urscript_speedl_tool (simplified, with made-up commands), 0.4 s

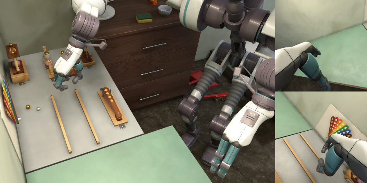R -235 778 850, -2 100 4, -68 2 -73, 13, tips 24 35 134, 26 82 135, 9 54 92. L 291 670 472, 0 100 0, 60 0 80, 119, tips 22 14 152, 30 -130 154, 6 -130 154. Base. Camera 920, 3 68 73, 100 -5 0

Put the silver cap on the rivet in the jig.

right: speedl(in_tool([-0.178, 0.164, 0.084, 0.00, 0.05, -0.57]), a=5)
right: rq_move(228)
right: set_thumb([0.000, 0.000, 0.000])
right: set_index([0.000, 0.000, 0.000])
right: set_middle([0.000, 0.000, 0.000])
left: speedl(in_tool([0.000, 0.000, 0.000, 0.00, 0.00, 0.00]), a=5)
left: rq_move(0)
left: set_thumb([0.000, 0.000, 0.000])
left: set_index([0.000, 0.000, 0.000])
left: set_middle([0.000, 0.000, 0.000])
set_base([0.000, 0.000, 0.000])
